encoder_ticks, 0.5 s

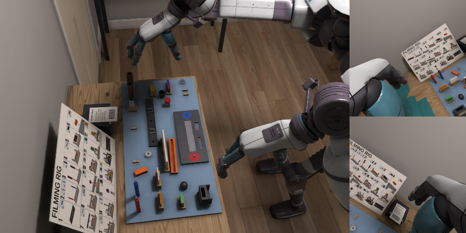R joints 114 19 -49 98 50 -114 55, 769 3 417, 0 0 -100, 100 0 0, 119, tips 21 -14 152, 30 130 154, 6 130 155. L joints 95 71 -17 118 80 -108 33, 576 440 452, 0 0 -100, -100 0 0, 119, tips 21 14 152, 30 -130 154, 6 -130 154. Torso joints 404. Base. Camera 823 816 1167, -9 -60 -79, -99 13 1
3341,2266,1492,3165,2613,754,2673,119,21,-14,152,30,130,154,6,130,155,3125,2860,1850,3387,2962,819,2426,119,21,14,152,30,-130,154,6,-130,154,404,0,0,2048

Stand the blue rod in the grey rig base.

3340,2268,1493,3166,2614,755,2672,119,21,-14,152,30,130,154,6,130,155,3130,2857,1847,3387,2960,816,2428,119,21,14,152,30,-130,154,6,-130,154,405,-4,49,2049
